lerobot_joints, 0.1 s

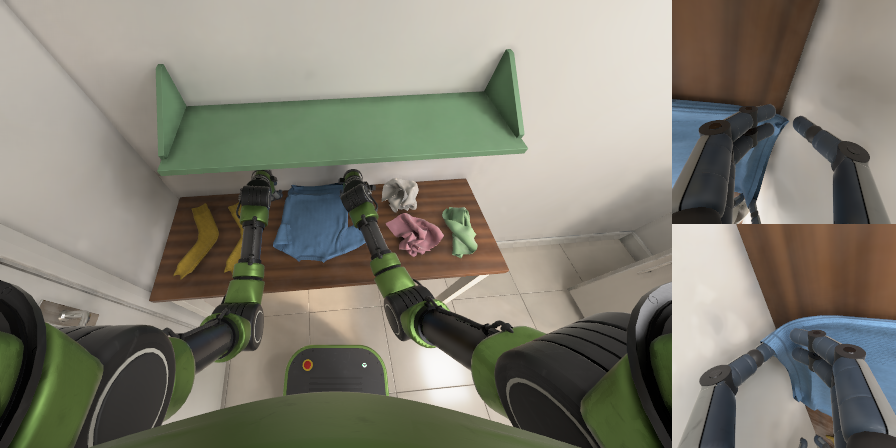R joints -19 19 77 -33 -29 -133, 731 -35 857, 51 16 -84, -86 12 -50, 15, tips 0 -17 145, 12 15 146, -12 16 147. L joints 1 12 89 -9 -32 -157, 716 231 874, 51 -9 -86, 84 28 47, 19, tips 0 19 145, 12 -18 146, -12 -18 146. Torso joints 621. Base. Camera 103 1 1612, 52 0 -85, 0 -100 0
{"right_j1.pos": -18.6, "right_j2.pos": 18.5, "right_j3.pos": 76.5, "right_j4.pos": -32.9, "right_j5.pos": -28.7, "right_j6.pos": -133.1, "right_grip.pos": 12, "right_thumb_x.pos": 0.0, "right_thumb_y.pos": -16.7, "right_thumb_z.pos": 144.9, "right_index_x.pos": 11.5, "right_index_y.pos": 14.9, "right_index_z.pos": 146.4, "right_middle_x.pos": -11.5, "right_middle_y.pos": 15.6, "right_middle_z.pos": 146.5, "left_j1.pos": 1.3, "left_j2.pos": 12.4, "left_j3.pos": 88.7, "left_j4.pos": -9.3, "left_j5.pos": -32.3, "left_j6.pos": -156.7, "left_grip.pos": 15, "left_thumb_x.pos": 0.0, "left_thumb_y.pos": 18.7, "left_thumb_z.pos": 145.4, "left_index_x.pos": 11.5, "left_index_y.pos": -17.5, "left_index_z.pos": 146.4, "left_middle_x.pos": -11.5, "left_middle_y.pos": -17.6, "left_middle_z.pos": 146.2, "t1.pos": 621.0, "forward.pos": 0.0, "left.pos": 0.0, "turn_left.pos": 0.0}

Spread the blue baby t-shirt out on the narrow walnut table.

{"right_j1.pos": -19.3, "right_j2.pos": 16.5, "right_j3.pos": 75.4, "right_j4.pos": -41.3, "right_j5.pos": -24.7, "right_j6.pos": -126.2, "right_grip.pos": 15, "right_thumb_x.pos": 0.0, "right_thumb_y.pos": -18.4, "right_thumb_z.pos": 144.9, "right_index_x.pos": 11.5, "right_index_y.pos": 17.5, "right_index_z.pos": 146.3, "right_middle_x.pos": -11.5, "right_middle_y.pos": 17.4, "right_middle_z.pos": 146.5, "left_j1.pos": 1.3, "left_j2.pos": 12.4, "left_j3.pos": 88.7, "left_j4.pos": -9.3, "left_j5.pos": -32.3, "left_j6.pos": -156.7, "left_grip.pos": 15, "left_thumb_x.pos": 0.0, "left_thumb_y.pos": 18.6, "left_thumb_z.pos": 145.4, "left_index_x.pos": 11.5, "left_index_y.pos": -17.4, "left_index_z.pos": 146.5, "left_middle_x.pos": -11.5, "left_middle_y.pos": -18.2, "left_middle_z.pos": 146.4, "t1.pos": 621.0, "forward.pos": 0.0, "left.pos": 0.0, "turn_left.pos": 0.0}
